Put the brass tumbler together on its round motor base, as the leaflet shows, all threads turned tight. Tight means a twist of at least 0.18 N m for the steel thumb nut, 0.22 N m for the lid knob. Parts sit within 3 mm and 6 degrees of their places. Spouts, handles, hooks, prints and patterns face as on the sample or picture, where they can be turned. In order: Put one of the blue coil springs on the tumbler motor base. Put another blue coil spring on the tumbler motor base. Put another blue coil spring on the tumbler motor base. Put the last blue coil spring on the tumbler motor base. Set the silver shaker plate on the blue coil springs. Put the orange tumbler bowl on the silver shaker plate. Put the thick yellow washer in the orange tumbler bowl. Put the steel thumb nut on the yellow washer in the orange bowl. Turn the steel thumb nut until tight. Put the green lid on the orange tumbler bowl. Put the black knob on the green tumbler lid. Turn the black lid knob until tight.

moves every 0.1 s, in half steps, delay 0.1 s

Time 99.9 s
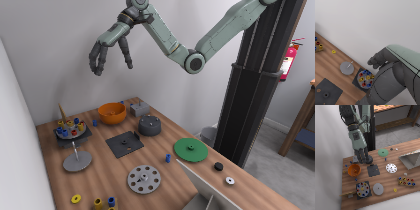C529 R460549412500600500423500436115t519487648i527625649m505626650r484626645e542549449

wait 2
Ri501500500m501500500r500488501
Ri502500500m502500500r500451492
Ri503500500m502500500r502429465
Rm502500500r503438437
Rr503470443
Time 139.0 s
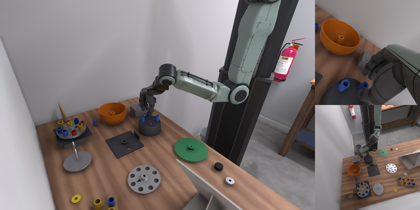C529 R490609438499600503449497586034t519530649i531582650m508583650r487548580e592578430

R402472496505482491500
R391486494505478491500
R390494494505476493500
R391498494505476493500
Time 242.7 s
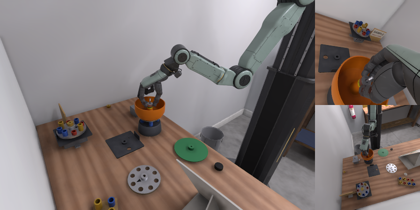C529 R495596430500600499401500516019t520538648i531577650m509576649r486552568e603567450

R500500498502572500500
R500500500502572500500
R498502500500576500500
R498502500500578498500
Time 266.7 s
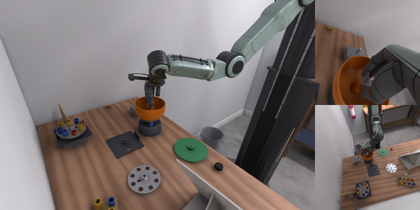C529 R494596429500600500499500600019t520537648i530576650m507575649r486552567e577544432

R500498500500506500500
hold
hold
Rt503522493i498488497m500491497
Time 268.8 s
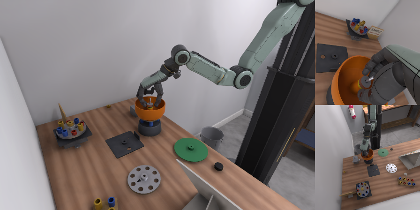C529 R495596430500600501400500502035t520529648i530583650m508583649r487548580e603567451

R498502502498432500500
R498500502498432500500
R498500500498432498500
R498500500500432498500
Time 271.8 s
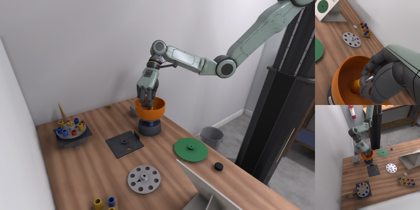C529 R494596430500600500451500413019t519537648i531577650m508575649r487548576e588559461

R502500500500572500500r500500497
R502500500502570500500r500501497
R502500498502568500500
R500500498500568500500r500501497
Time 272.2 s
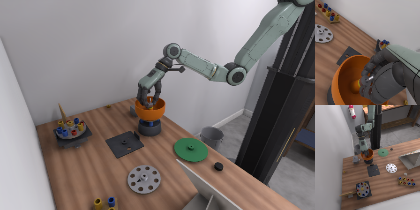C529 R494596430500600500412500453019t519538648i531577650m507575649r487549572e600566457

R500500498500568500500
R500500498502568500500
R500500498502568500500r500501498
R500500498502570500500
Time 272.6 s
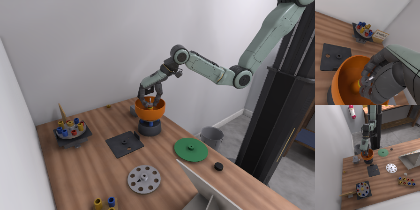C529 R495596430500600499400500504019t519537648i531576650m507574649r487550569e604568452

R500500498502570500500
R500500498500572500500
R500500500500576498500
R498500500502578498500
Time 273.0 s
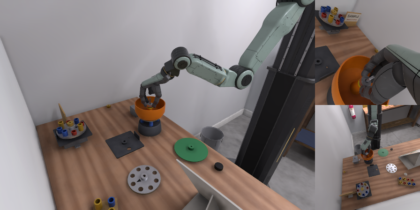C529 R495596430499600499421500561019t519537648i531577650m507574649r487551568e598563443

R498500498502578498500
R500500498502580498500
R498500500502574498500
R498500500500564498500
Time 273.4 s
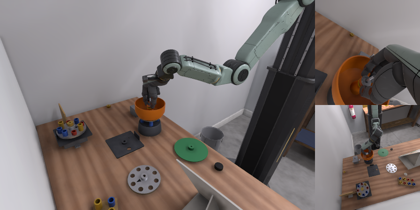C529 R495596429499600500470500595019t518537648i531576650m507574649r487551568e585552434

R500500502500550498500
R500500502500534498500
R500500502500520498500
hold
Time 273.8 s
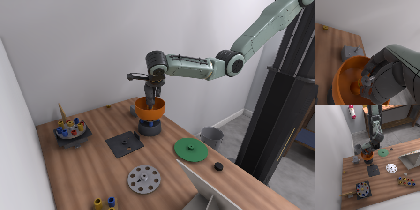C529 R494596429499600501503499600019t518537648i531576650m507574649r487551568e577544432

Rt506530489i497483494m501488495r500501500
hold
R500500502
Rt502516496i498491498m500494498
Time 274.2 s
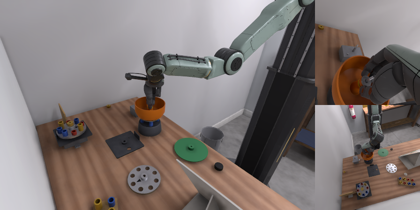C529 R495596429500600501505499600019t519537648i531576650m508575649r487551567e577543432

Rt499500500i500499500m499500500r500499500
Rt499500500i500501500
R500500500498498498500t500500499m499501500
R500500500500490498500t500500499i500501499
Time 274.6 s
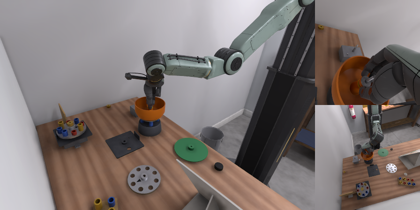C529 R494596429500600500504500600022t518535649i531577650m507575649r487551568e577543432

R500502502500478500500i500501500m500501500
R500500502500460500500t500496500i500505500m500505500r500500501
R500500502500442500500t501495500m501507500r500499506
R502500500500428500500t501495500r500497507
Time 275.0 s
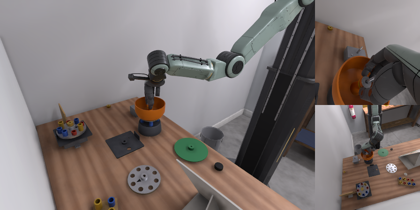C529 R494596429501600500481500598028t518532648i531580650m507579649r487551568e584551435

R502500502500422500500t501498500r500498508
R500500502498422502500r500499506
R500502500498422502500r500500505
R500502502500422500500
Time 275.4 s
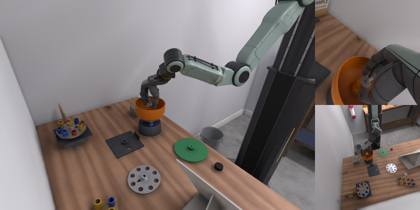C529 R494596430501600500435500576035t519529648i531583650m508583649r487548577e594561440

R500500502500426500500
R500500500498430500500
R500502500498430500500
R500502500498430500500
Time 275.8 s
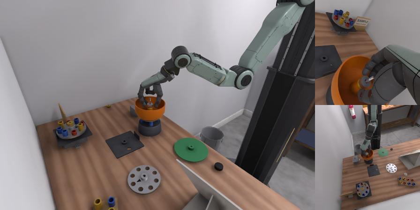C529 R495596430501600501404500528035t519529648i531583650m508583649r487548579e603567448

R500502502498432500500
R498500502498434500500
R498500500498434498500
R498500500498432498500
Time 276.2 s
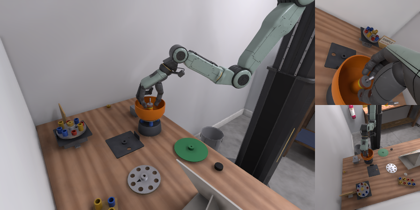C529 R495596430500600501403500476035t519529648i531583650m508583649r487548579e603567455

R498500500498430498500
R500500500498428498500
R500500500498426498500
R498500500498426498500
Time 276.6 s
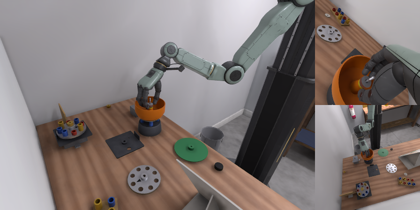C529 R494596430499600501435500424035t519529648i531583650m508583649r487548579e592561460

R498500500498432498500
R500498500500442498500
R500498500500458498500
R500498500500472498500
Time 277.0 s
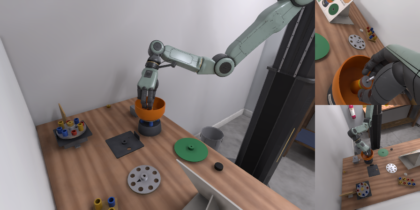C529 R494597430499600500474500404035t519529648i531583650m508583649r487548579e582555461

R500500500500486498500
hold
R500500500500500500500
hold
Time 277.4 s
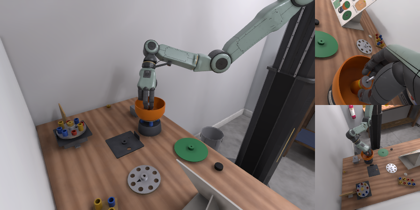C529 R494596430500600500487500401035t519529648i531583650m508583649r487548579e578551461

Ri500499500
Rt500503500i500496500m500496500
hold
Ri500495500
R500500500500502500500t500503500i500495500m500496500
Rt500502501i500495500m500496501
